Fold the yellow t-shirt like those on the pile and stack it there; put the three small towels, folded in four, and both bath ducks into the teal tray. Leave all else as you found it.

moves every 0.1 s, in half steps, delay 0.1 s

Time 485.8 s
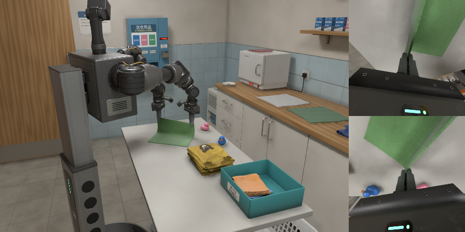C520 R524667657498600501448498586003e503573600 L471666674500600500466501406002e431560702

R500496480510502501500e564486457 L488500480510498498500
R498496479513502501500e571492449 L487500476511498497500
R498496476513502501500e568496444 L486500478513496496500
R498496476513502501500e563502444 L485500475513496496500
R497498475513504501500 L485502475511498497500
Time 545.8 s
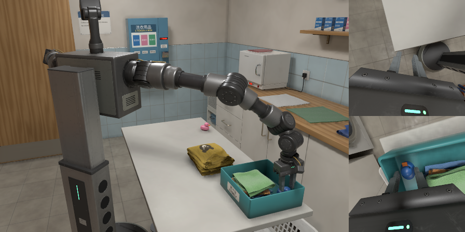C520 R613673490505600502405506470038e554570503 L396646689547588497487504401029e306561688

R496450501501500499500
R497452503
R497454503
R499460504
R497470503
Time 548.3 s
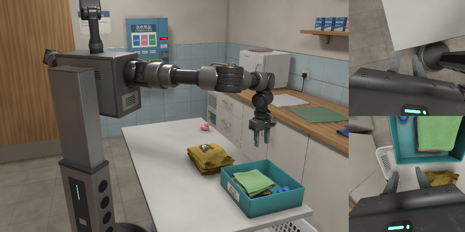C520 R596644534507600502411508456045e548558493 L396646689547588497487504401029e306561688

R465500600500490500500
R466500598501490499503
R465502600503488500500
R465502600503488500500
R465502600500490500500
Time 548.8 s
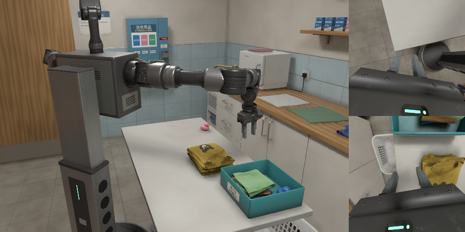C520 R588644558507600504415508448048e554563503 L396646689547588497487504401029e306561688

R466502601500490500500
R466502601501490501500
R466502598503488500500
R465502600501488499500e521498579
R466504598501488499503e520486586
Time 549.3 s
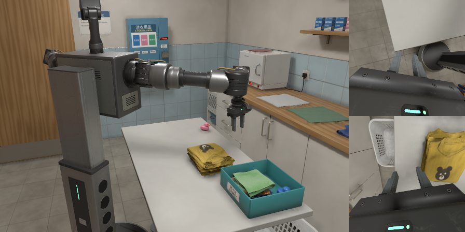C520 R580644583507600505420508441048e561568520 L396646689547588497487504401029e306561688

R466502601501490499500e515480590
R465504600501490501500
R466504598501490501500
R467506597501488501500
R469504598501488499500
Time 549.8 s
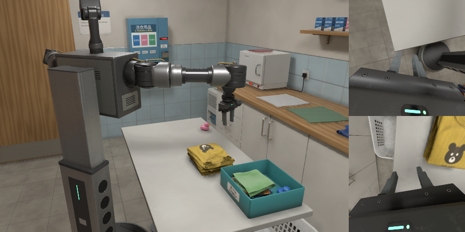C520 R572645607506600506426509434051e564566542 L396646689547588497487504401029e306561688

R468504599501488499500
R469506598503490497500
R468508599503488497500
R469514598503488497500e479460594
R472516598504488499500e475448595
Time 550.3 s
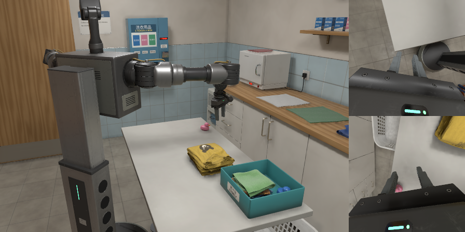C520 R564647631507599508433511427051e562567564 L396646689547588497487504401029e306561688

R475518598503488497500
R470522597503488497500
R473530594503488497500
R476528594506488497500
R477528587504488499500
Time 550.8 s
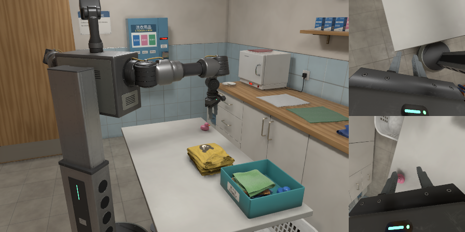C520 R558653654508599511441513421051e554563588 L396646689547588497487504401029e306561688

R477526578504490499500
R480524567503492497500
R484520560503492497500
R487520551501492499500
R491516544501494499500
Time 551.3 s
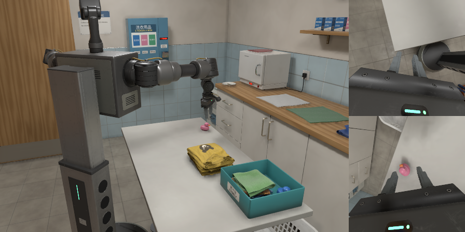C520 R553659672508599514447516416051e543568604 L396646689547588497487504401029e306561688

R492512534501496499500
R493508527
R495506514501498499500
R497502506
hold
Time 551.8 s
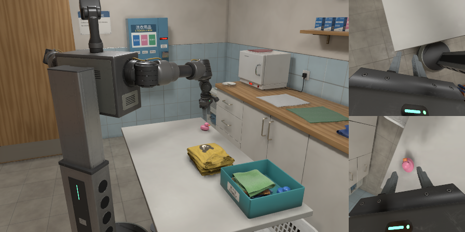C520 R551661679508599515450517415051e535571612 L396646689548588497487504401029e306561688

hold
hold
R500504503
R500508503
R500514506
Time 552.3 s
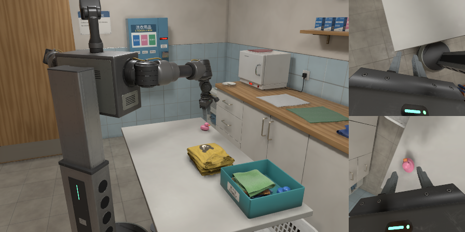C520 R552662679509599515450517415051e535571612 L396646689548588497487504401029e306561688

R502518507
R500526508
R499530510500498500500
R499532510
R500532511
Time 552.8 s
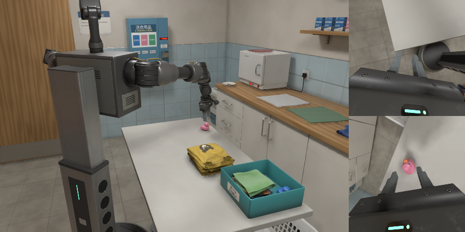C520 R552667681508599515451517415051e531575615 L396646689547588497487504401029e306561688

R502532507
R502532507
R504532507
R503534506
R503530506
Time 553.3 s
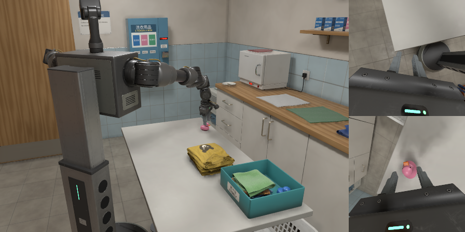C520 R552675683508599515451517415051e524582619 L396646689547588497487504401029e306561688

R501526504
R503518503
R501512501
hold
hold
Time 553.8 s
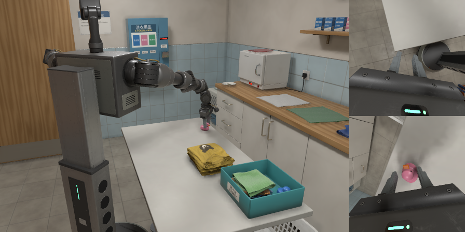C520 R553680684508599515451517415051e516589623 L396646689547588497487504401029e306561688

hold
R500502500500498500495
hold
R500500500
R500498500500500500495
hold
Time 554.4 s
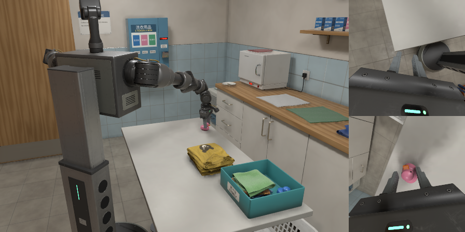C520 R553680684508599515452517414042e515590623 L396646689548588497487504401029e306561688

R500500500500500500495
hold
R500500500500500500495
hold
R500500500500502500495
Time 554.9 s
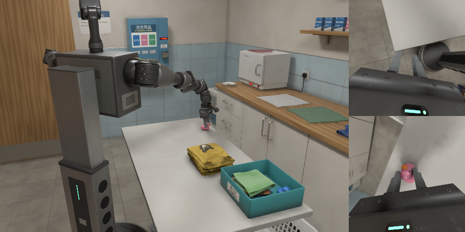C520 R553680684508599515452517414032e515590623 L396646689548588497487504401029e306561688

hold
R500502500500500500495
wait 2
R500492497
R499482499
R500468497
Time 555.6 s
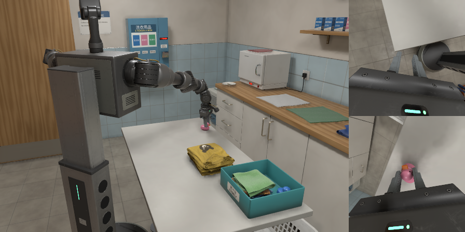C520 R553680683508599515451517414030e516589623 L396646689548588497487504401029e306561688

R497460494
R498450487500502500500
R498446484
R502438475500504500500
R507434462500506500500
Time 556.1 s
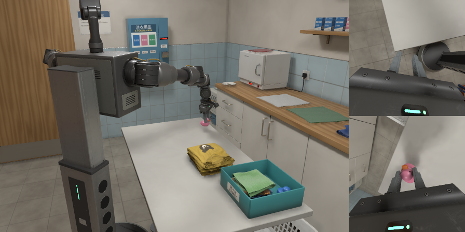C520 R552670682509598515451517415030e528580617 L396646689548588497487504401029e306561688

R512430445500508500500
R516434432499508501500
R520444422499508501500
R523460419499510501500
R526472416499512501500e553476426
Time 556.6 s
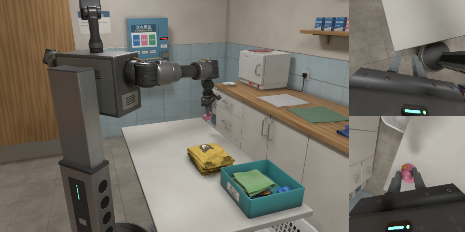C520 R555654669510598515446518418030e545569601 L396646689548588497487504401029e306561688

R527476415499512501500e547472426
R530478409499512501500e544476417
R531480405499512501500e541482415
R531482402499512501500
R531484402499512501500
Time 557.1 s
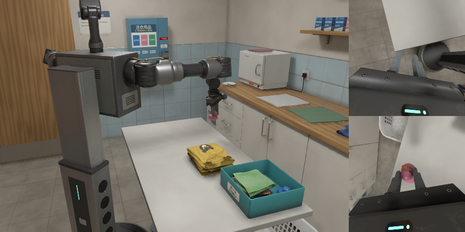C520 R562648648511598513438517423030e557563581 L396646689548588497487504401029e306561688

R532486398499512501500
R532486398500512500500
R532488398500514500500
R532490398497514500500e511486405
R534494396497512500500e507486407
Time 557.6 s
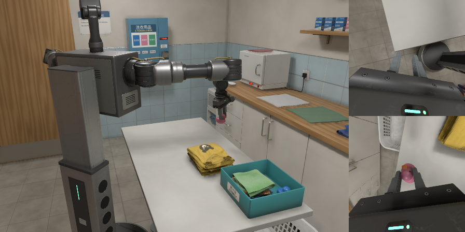C520 R569645623512598512430517430030e563562557 L396646689548588497487504401029e306561688

R532496398499512501500
R532496401499512501500
R532500401500514500500
R531500402500512500500
R531500402500514500500
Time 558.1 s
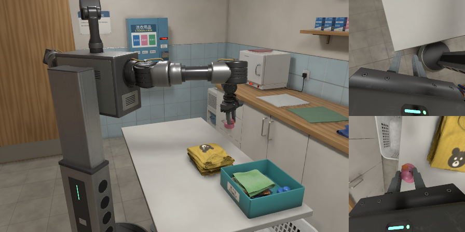C520 R577644599513599510423516438030e563561534 L396646689547588497487504401029e306561688

R531500402499512501500
R533500403497514500500
R534500402499514499500
R532502401500514500500
R532502401500512500500
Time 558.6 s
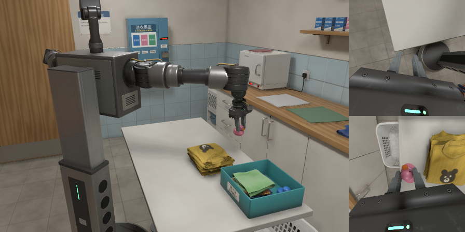C520 R585644575514599508417516447030e559563514 L396646689548588497487504401029e306561688

R531502402500512500500
R533502403500514500500
R531504405500514500500
R533504406499514499500
R533504406499512499500
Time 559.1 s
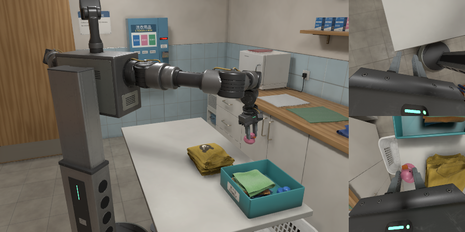C520 R592644551514599507411516456030e551564497 L396646689548588497487504401029e306561688

R531506408500512500500
R531508410500512500500
R529514419500510500500e484488473
R526518427500508500500
R520522436500506500500
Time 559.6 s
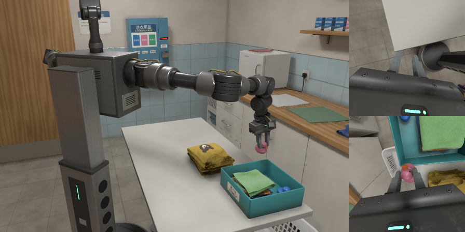C520 R600646529515599505408515465030e545564488 L396646689548588497487504401029e306561688

R519524443500506500500
R516524452
R514520460500504500500
R511516469
R508510477
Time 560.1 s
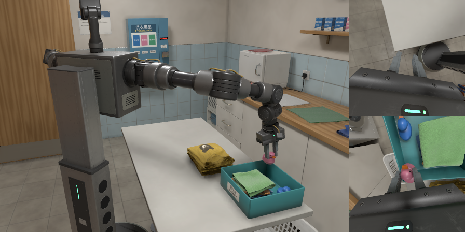C520 R604652516514599505406515469030e544563486 L396646689547588497487504401029e306561688

R504506487501502499500
hold
hold
hold
R500504500
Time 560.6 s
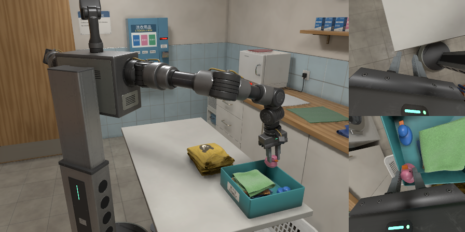C520 R605654513515599505406516471030e543563486 L396646689547588497487504401029e306561688

R501508501
R501514501
R500518500
R500522500
R500526500
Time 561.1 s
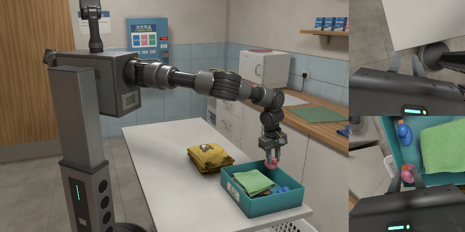C520 R605657513515599505406516471030e544563487 L396646689547588497487504401029e306561688

R500530500
R501534499
R500534500
R501534501
R501532501
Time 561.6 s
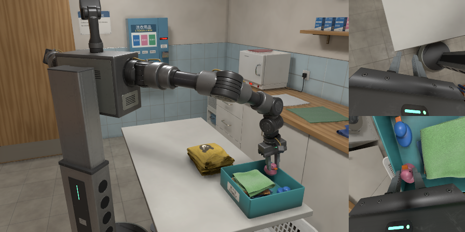C520 R606664513515599505406516471030e546564489 L396646689547588497487504401029e306561688

R503534500
R501534501
R500534500
R500532500
R501530499
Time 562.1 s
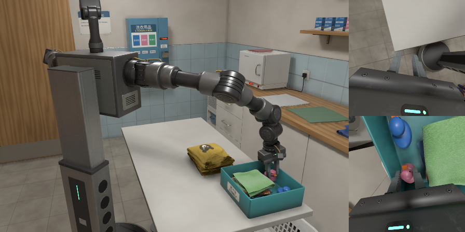C520 R606673513515599505406516471030e549566493 L396646689547588497487504401029e306561688

R501524501
R500520500
R500516500
R500512500
hold
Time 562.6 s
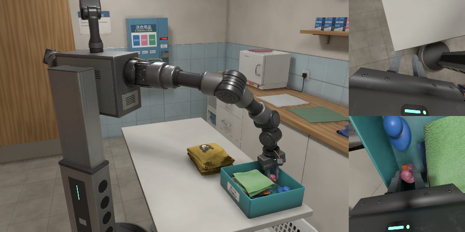C520 R606678513515599505406516471030e551567497 L396646689547588497487504401029e306561688

hold
hold
R499502499499500501510
R500502500499500501508
hold
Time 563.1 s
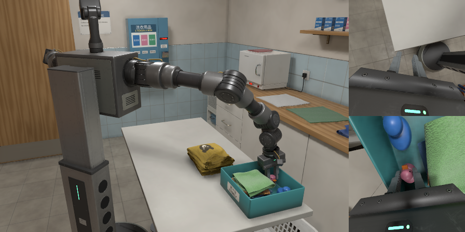C520 R606679513515599505406515471037e551567498 L396646689548588497487504401029e306561688

hold
R499496499
R499488499
R496478499
R496468499
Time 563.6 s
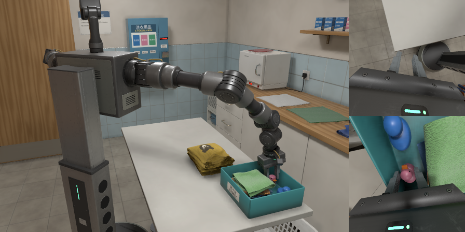C520 R606678513515599504406515471038e551567498 L396646689547588497487504401029e306561688

R496458499
R496454499
R494452500
R494452497
R496452499
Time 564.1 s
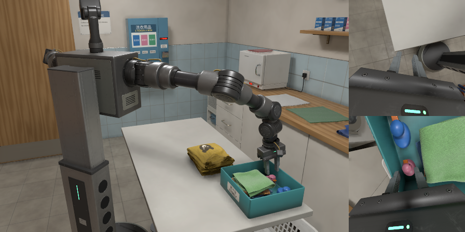C520 R605667513515599505406515471038e547565491 L396646689547588497487504401029e306561688

R496454499500500503500
R497462500
R497472500
R499482499499500501500
hold
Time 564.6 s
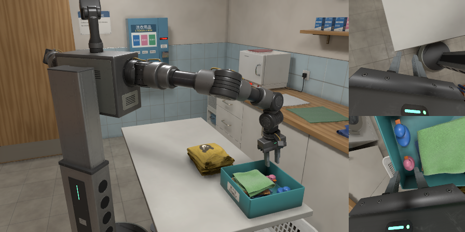C520 R604658513514599505405514471038e544562487 L396646689547588497487504401029e306561688

hold
hold
R500498500500496500500
R500496500499490501503
R499492499497486503500
R500490497496482504506
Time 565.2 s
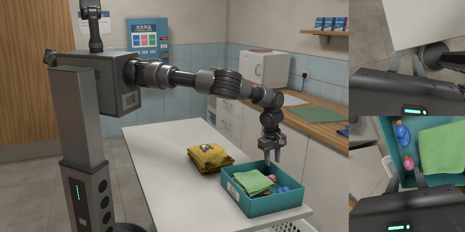C520 R604657512513599504406514468038e544562487 L396646689547588497487504401029e306561688

R500488497497476506500
R501486499497470506503
R501486496496466507500
R501486496493464507504
R503488494493464507500
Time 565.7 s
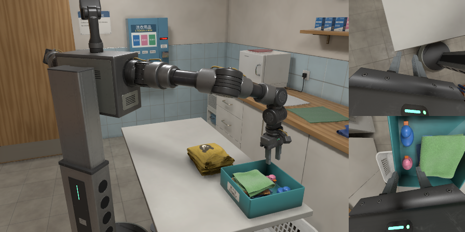C520 R604654512508600504413509451047e546561490 L396646689547588497487504401029e306561688

R501492496494462509505
R501494496499462510500
R501496496500462511504
R500498494500462511500
R501498496499464513504
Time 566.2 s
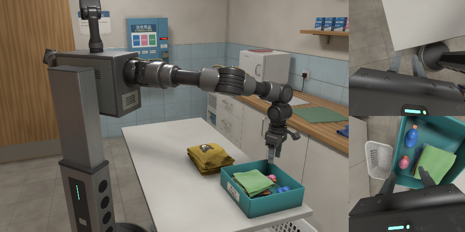C520 R605652510499600502435501424060e550561495 L396646689547588497487504401029e306561688

R503498494499464513500
R501498496500462511505
R500500494500462511500
R500500494500464511504
R499500496500468511500
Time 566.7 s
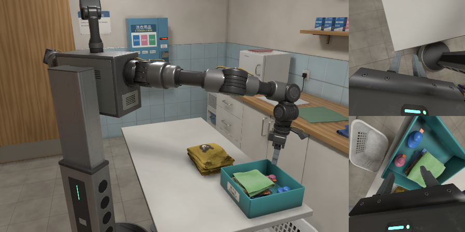C520 R605652509489599500462496408069e555565505 L396646689547588497487504401029e306561688

R501498496499472510500e519504555
R503496497499476507503
R504494496499474507500
R503494491500472508503
R501500493499474510500e515524573
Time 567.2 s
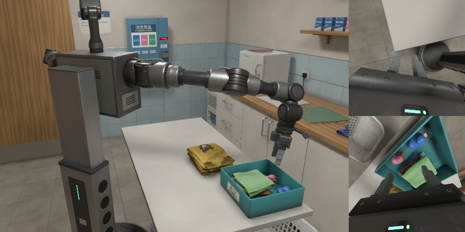C520 R606651508482598497485494401076e560567517 L396646689547588497487504401029e306561688

R503500497499476507500
R503500497500480506500
R500500494501486504500
R499500496500492503500
R499500499499496501500
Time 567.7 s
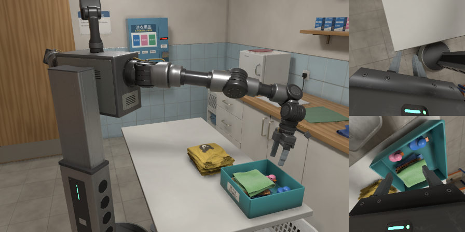C520 R606651507477597494503494400079e562571529 L396646689547588497487504401029e306561688

R500500500
hold
hold
R499500499500502497500
R499500499501504496503 L500500500500500500506
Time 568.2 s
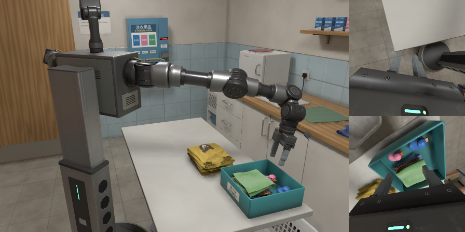C520 R606651507477597493505494400079e562571529 L396646689547588497487504401029e306561688

R496502499501504493500
R496498499500504492504 L500500500500500500511
R496494499501506487500
R496492499503508486500 L499498499500500500505
R494492497504510482500
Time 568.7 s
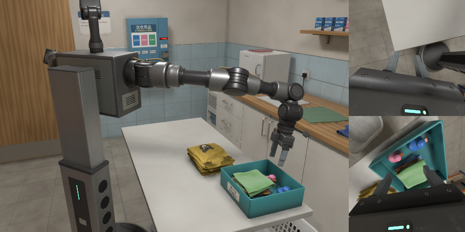C520 R605651507482598493501494400083e559566516 L396646689547588497487504401040e306561688

R491490497503510480505 L499500499500500500506
R489488497502510477500
R486484497502510477500 L500500500500500500505
R484482496504512479500
R483480495503512480507e455478434 L500500500500500500506
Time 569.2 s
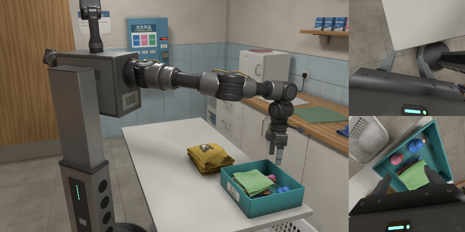C520 R603649506499600496492496400088e548566493 L396646689547588497487504401056e306561688

R480480495503514483500e458468445 L500500500
R476476496503514483504 L499500501500500500505
R472470498503516483500e454478450 L499500501e500500497
R469466495503518483505e453474451 L500500500500500500505
R465462493503518486500e454464458
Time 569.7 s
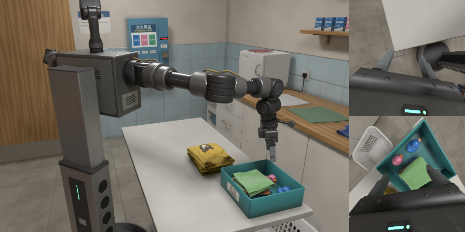C520 R598643505515599497480500402099e537562479 L396646689547588497487504401067e306561688

R460460495504518484504e451466458 L500500500500500500505
R457460495503516486500e451466461
R457460495504516484500e450458465 L500498500500500500506
R455466492503516489500e453454471
R453466491503514491500e456452477 L500500500500500500505
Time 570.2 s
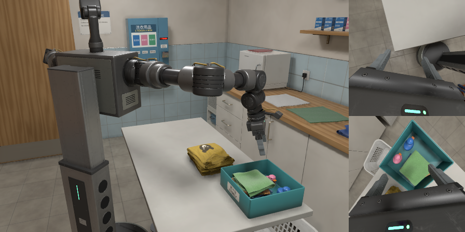C520 R589633504527596496466506406108e525553469 L396646689547588497487503401083e306561688

R450464491503514494500e457446481
R446468489501512496500e456448482 L500500500500500500506
R442470488503512497500e452460481
R440470487503512497500 L500500500500500500505
R443474487503510497500
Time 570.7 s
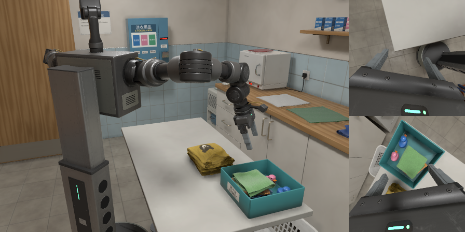C520 R576625502532594494456509411108e514542464 L396646689547588497487503401094e306561688

R447476488503508497500 L500500500500500500505
R456482491501508499500
R463484492501506499500 L500500500500500500505
R470488493500506500500
R479490493
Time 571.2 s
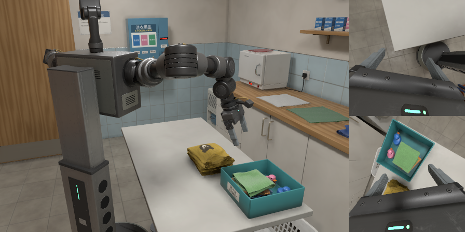C520 R564620499534594493450512414108e503537460 L396646689547588497487503401109e306561688

R487496496500502500500
hold
hold
hold
hold
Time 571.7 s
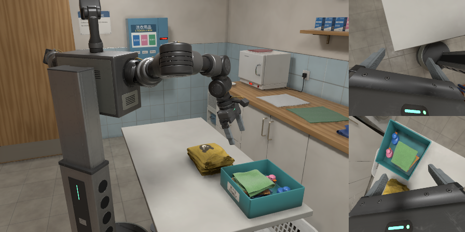C520 R561619498534594493448512415108e501536459 L396646689547588497487503401109e306561688

hold
hold
hold
hold
hold
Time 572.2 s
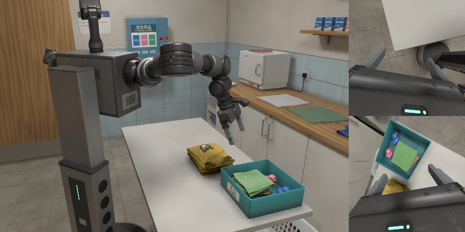C520 R561619498534594493448512415108e501536459 L396646689547588497487503401109e306561688

hold
hold
hold
hold
hold
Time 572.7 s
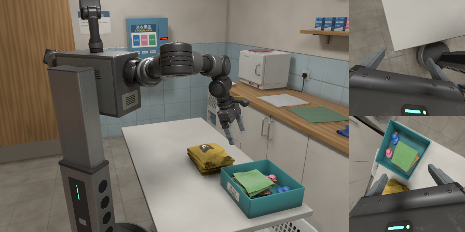C520 R561619498534594493448512415108e501536459 L396646689547588497487503401109e306561688

done
